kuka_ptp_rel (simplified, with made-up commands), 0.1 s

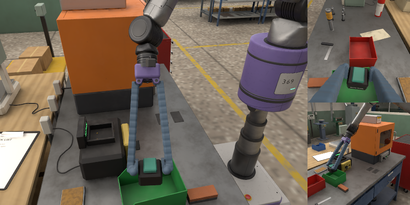R joints 72 54 91 67 37 -120, 517 -774 169, 61 -9 -79, -15 -99 0, 71. Torso joints 350. Camera 975 -858 700, -82 17 -55, 20 98 0

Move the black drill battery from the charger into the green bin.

PTP_REL {A1 0.02, A2 0.09, A3 -0.14, A4 -0.11, A5 0.06, A6 0.13}
GRIP(61.3)
